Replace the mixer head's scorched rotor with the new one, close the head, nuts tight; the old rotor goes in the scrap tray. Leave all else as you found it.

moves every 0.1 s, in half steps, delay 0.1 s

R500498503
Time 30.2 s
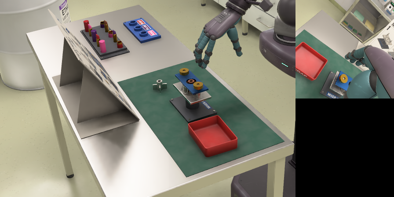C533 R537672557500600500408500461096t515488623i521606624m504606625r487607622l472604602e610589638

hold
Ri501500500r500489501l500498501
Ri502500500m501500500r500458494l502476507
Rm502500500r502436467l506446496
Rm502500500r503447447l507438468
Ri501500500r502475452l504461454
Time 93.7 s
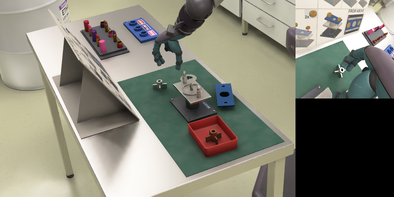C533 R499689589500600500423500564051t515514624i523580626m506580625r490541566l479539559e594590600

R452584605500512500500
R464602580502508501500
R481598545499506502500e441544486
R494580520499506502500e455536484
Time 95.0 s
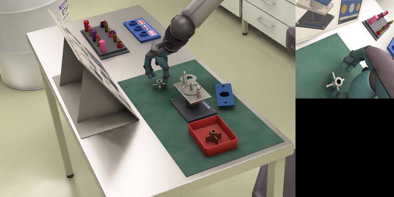C533 R490714607500600499428500570044t515517624i523576626m506576625r490541566l479539559e577602598

R502526501500500500500t500504500i500494500m500495500
R501518503t500504500i500494500m500495500
R501510503t500504500i500494500m500495500
Rt500504500i500494500m500495500
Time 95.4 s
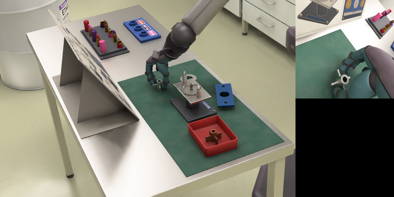C533 R490719607500600500428500569033t515522625i523570626m506570625r490541566l479539559e574604595

Rt500505500i500494500m500495500
Rt500505500i500494500m500495500
Rt500505500i500494500m500495500
Rt500502500i500498500m500494500
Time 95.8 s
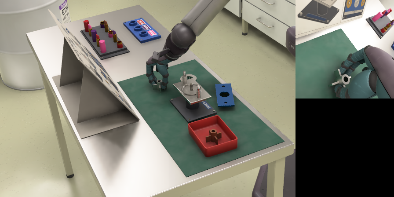C533 R490719607500600500428500569022t515527625i524563626m506565626r490541566l479539559e574605595

Rt500506499i500497499m500498499
Rt501515496i499494498m499495497r500500497l500500498
Rt502523492i498490496m499492495
R502498501i498490496r500500497l501500497
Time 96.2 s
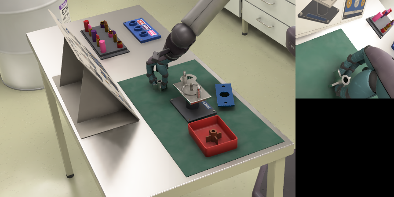C533 R490719607500600500428500569019t515528625i524561626m506563626r490541566l479539559e574605595

R502488501500498500500t502522493i499488496m500489496r500500497l501501497
R502474501500494500500i499488496r500500497
R502444501500490500500m499489496r500500497l500500498
R503420499500486500500r500500497l500500498
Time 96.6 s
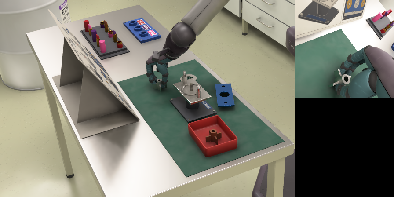C533 R490718607500600500427500569017t515529624i524560625m507562625r490541562l479540555e575604596

R512400489500480500500
R526392472500476500500r500501497l500501498
R546388447500470500500
R562392424500468500500
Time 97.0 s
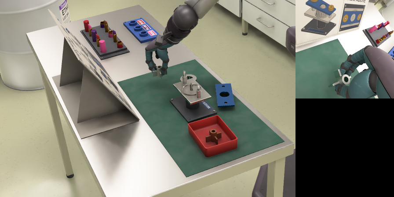C533 R492703606500600500420500560017t515529624i523560625m506562625r490541559l479540553e584595602

R574412410500468500500r499501498l500501499e586452530
R577438405498470499500
R577468405498474499500
R574494407498480499500
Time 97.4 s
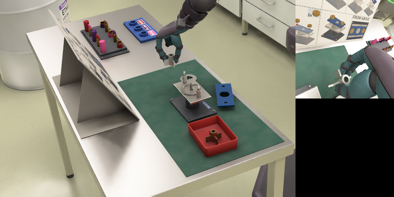C533 R503687591499600500410499544017t515529624i523560625m506562625r490542556l478541552e599586607

R562520424500486500500
R546534444500490500500
R526532472
R512516489
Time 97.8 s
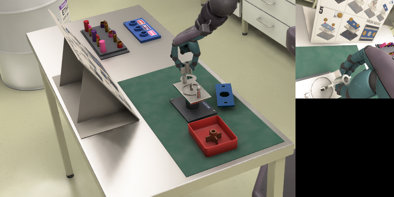C533 R514689577499600500406499535017t515529624i523560625m506562625r490542556l478541551e604585605

hold
hold
R502506501
R500514500
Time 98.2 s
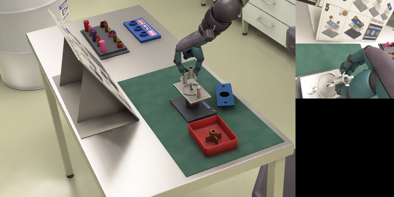C533 R515691575500600500406500534017t515529624i523560625m506562625r490542556l478541551e604585604

R502522501
R502524501
R501520503
R501516503
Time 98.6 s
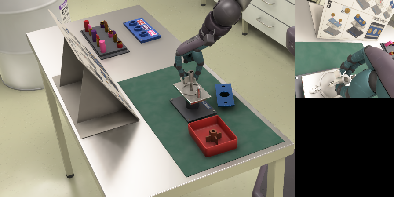C533 R515695575500600500406500534017t515529624i523560625m506562625r490542556l478541551e602586602

R501512503
R501512503
R501516503
R501520503
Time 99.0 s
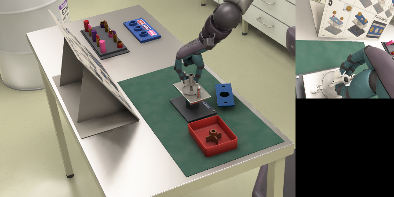C533 R515697575500600500406500534017t515529624i523560625m506562625r490542556l478541551e601587601

R502524501
R502520501
R503518502
R503514502
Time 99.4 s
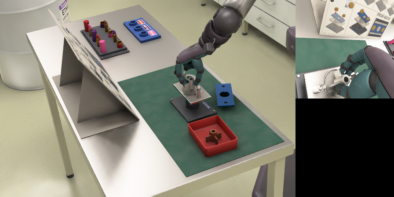C533 R515701575500600500406500534017t515529624i523560625m506562625r490542556l478541551e599588599

hold
R502502501
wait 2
R502500501t501511497i499495498m500494498
Rt501500500i500500501m500499500
Rt500498500i500502500m500502500
Rt500496500i500504500m500504500
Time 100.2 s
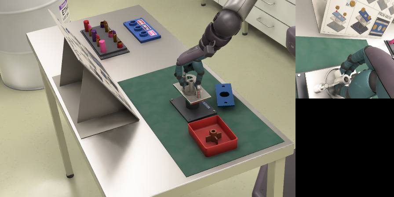C533 R515703575500600500406500534019t515528624i523561626m507563626r490542556l478541551e598589598

Rt500490500i500513499m500511500r500499502l500500502
Rt500478500i501526499m499525499r501497503l500499504
Rt500476500i500530499m499528499r500499506l500499503
Ri500520500m500519500l501497504
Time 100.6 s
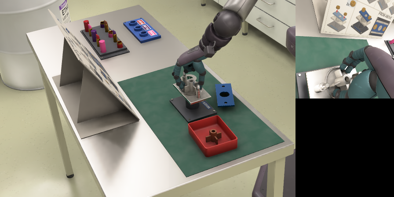C533 R515703575500600500406500534051t515514625i524579625m506580626r490540559l478541554e598589598

Rt500492500i500508500m500507500r500500504l501499503
Rt500498500r500500502l501499504
Ri500499500r500500502l501500502
Rr500500502l500500502
R501492513r500500502l500500501
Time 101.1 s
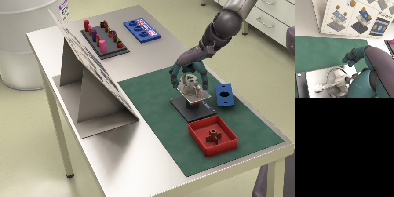C533 R515703575500600500406500534077t515501625i524593625m506593625r490540564l479539558e598589598

R501480534500502500500r500500502
R500476568500506500500
R500480602500510500500
R499490625500514500500
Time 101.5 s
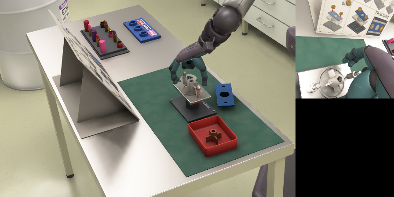C533 R515700580500600500406500535076t515501625i524593625m506593625r490540566l478539559e600587600

R500498638500516500500
R499516628500516500500
R500546602500516500500
R501568566500514500500e453524477
